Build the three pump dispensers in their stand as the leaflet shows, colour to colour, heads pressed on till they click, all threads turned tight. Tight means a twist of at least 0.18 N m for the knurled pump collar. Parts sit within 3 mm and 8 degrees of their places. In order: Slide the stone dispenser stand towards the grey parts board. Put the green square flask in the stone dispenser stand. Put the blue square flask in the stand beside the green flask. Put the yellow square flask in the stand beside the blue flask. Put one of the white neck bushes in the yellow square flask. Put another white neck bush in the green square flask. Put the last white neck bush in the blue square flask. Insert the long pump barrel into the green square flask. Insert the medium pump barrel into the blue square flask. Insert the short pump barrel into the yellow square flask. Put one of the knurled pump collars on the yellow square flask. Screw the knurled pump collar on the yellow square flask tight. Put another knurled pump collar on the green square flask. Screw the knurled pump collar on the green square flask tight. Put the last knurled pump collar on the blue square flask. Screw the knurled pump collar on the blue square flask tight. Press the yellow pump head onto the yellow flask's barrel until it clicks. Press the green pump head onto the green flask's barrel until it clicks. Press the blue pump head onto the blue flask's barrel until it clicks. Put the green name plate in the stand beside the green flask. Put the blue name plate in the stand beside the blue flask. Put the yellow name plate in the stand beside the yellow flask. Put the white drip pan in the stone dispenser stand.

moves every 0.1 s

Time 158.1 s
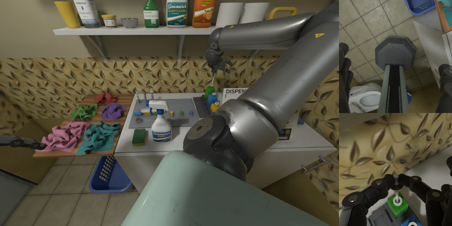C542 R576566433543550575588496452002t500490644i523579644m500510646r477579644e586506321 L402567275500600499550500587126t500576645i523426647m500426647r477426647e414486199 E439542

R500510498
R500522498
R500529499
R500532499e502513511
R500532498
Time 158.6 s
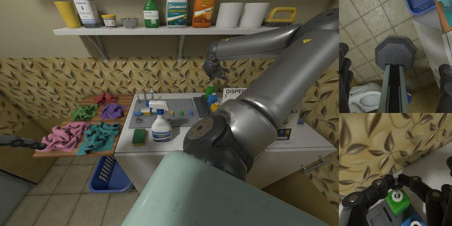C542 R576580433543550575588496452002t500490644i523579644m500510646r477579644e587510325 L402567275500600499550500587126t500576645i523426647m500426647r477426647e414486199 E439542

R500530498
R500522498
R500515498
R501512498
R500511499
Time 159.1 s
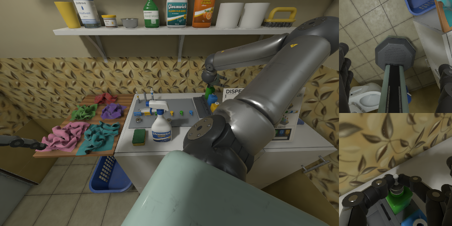C542 R576591433543550575588496452002t500490644i523579644m500510646r477579644e586514329 L402567275500600499550500587126t500576645i523426647m500426647r477426647e414486199 E439542

R500510499
R500508499
R501506498
R501504498
R500502498
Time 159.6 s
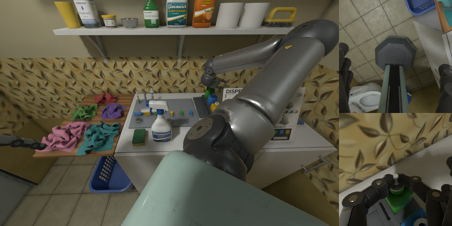C542 R577595433543550575588496452002t500490644i523579644m500510646r477579644e586515331 L402567275500600499550500587126t500576645i523426647m500426647r477426647e414486199 E439542

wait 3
Rt500508497m500487495
Rt500499500m500499500
Rm500501500
hold
Rt500500499m500500499
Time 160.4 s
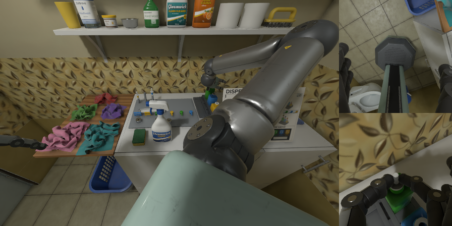C542 R576596433543550575588496452005t500489645i523579644m500512647r477579644e586515331 L402567275500600499550500587126t500576645i523426647m500426647r477426647e414486199 E439542

Rt500499500m500500499
Rt500494500i500502499m500504500r500502499
Rt500489500i500512494m500510500r500512494
Ri500514492m500508500r500514492
Rt500494500i500514492m500505500r500514492
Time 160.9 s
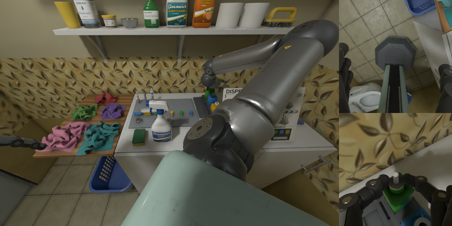C542 R576596433543550575588496452021t500481645i523588640m500519646r477588640e586515331 L402567275500600499550500587126t500576645i523426647m500426647r477426647e414486199 E439542

Ri500513491r500513491
Ri500510492r500510492
R500493499
R500482499i500503497r500503497e504498494
R493474498500498501500i500504496r500504496
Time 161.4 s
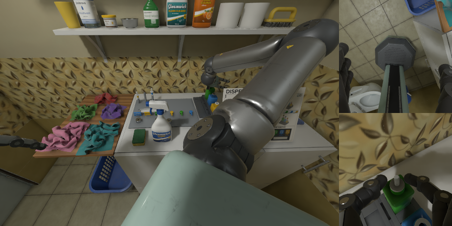C542 R576593433543550575588496452024t500478645i523599632m500520646r477599632e586515329 L402568275500600499550501587126t500576645i523426647m500426647r477426647e414486199 E439542

R480471497498494501500i500504496r500504496
R467474496497490501500
R458479496496487501500
R452486496496486501500
R450493496495486501500
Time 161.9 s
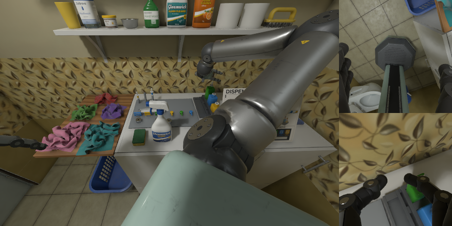C542 R557581432527555579595496470024t500478645i523599632m500520646r477599632e586511326 L402568275500600499550500587126t500576645i523426647m500426647r477426647e414486199 E439542

R450497496495486500500e496506511
R450498496496486500500
R450498496496486501500
R450498496495486500500
R449498496495486500500
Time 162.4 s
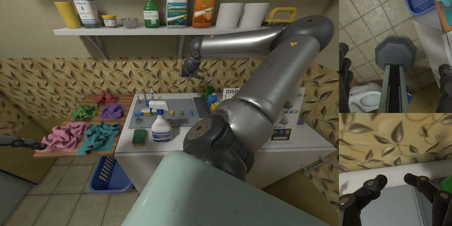C542 R528581431506563578600494497024t500478645i523599632m500520646r477599632e582514334 L402568275500600499550501587126t500576645i523426647m500426647r477426647e414486199 E439542

R450498496495486500500
R450498496495486500500
R451498496496486501500
R449498497496486501500
R449498497496486500500e482521525
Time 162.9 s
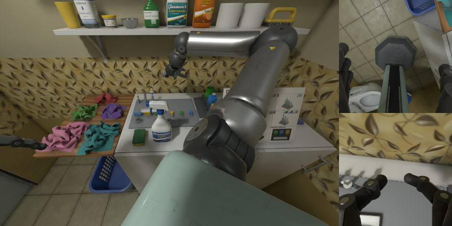C542 R503581430488569571598495521024t500478645i523599632m500520646r477599632e575519344 L402568275500600499550501587126t500576645i523426647m500426647r477426647e414486199 E439542

R450501496495486500500e479523526
R450505497495486500500e476523525
R454512497496487499500e475520522
R460521497497488499500
R469525497497490500500
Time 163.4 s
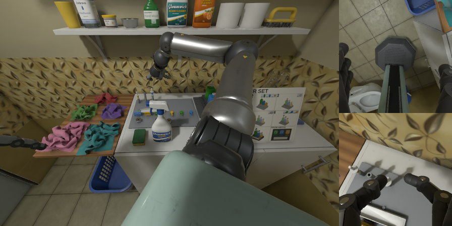C542 R473587428471576559588497547024t500478645i523599632m500520646r477599632e562530357 L402568275500600499550501587126t500576645i523426647m500426647r477426647e414486199 E439542

R483524497499494500500
R494517498
R499508498500499501500
R501501498
hold
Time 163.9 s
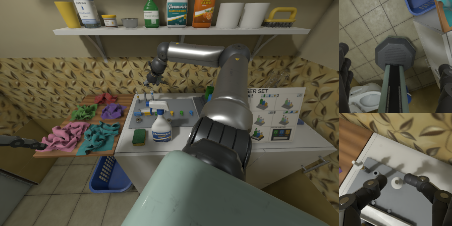C542 R468595428468577555585498552024t500478645i523599632m500520646r477599632e560532359 L402567275500600499550500587126t500576645i523426647m500426647r477426647e414486199 E439542

hold
R502505499
R504512499501500500500
R503515499
R502514498
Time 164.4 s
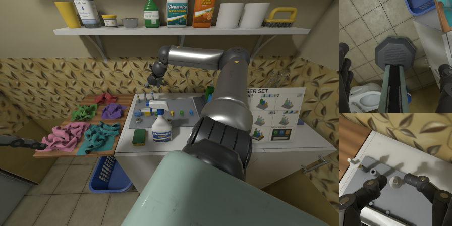C542 R469600428468576556585498552024t500478645i523599632m500520646r477599632e561535359 L402568275500600499550500587126t500576645i523426647m500426647r477426647e414486199 E439542

R501513498
R501511498
R501506498
R501501498
hold
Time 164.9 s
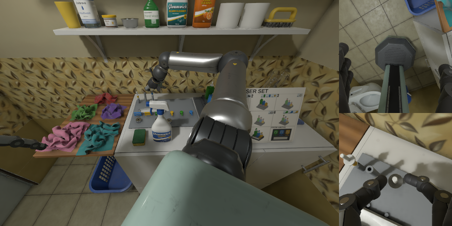C542 R469605428468576556585498552024t500478645i523599632m500520646r477599632e561538359 L402568275500600499550500587126t500576645i523426647m500426647r477426647e414486199 E439542

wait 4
R502499498
hold
hold
hold
Rt500503500i500504497m500498500r500504497
Rt500504500m500496500
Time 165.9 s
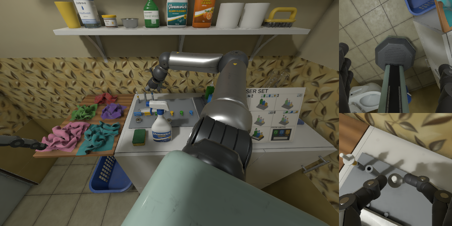C542 R469605428468576556585498552024t500479645i523600632m500520646r477600632e561538359 L402568275500600499550500587126t500576645i523426647m500426647r477426647e414486199 E439542

Rt500504500
Rt500504500m500496500
Rt500504500m500496500
Rt500504500
Rt500504500m500496500
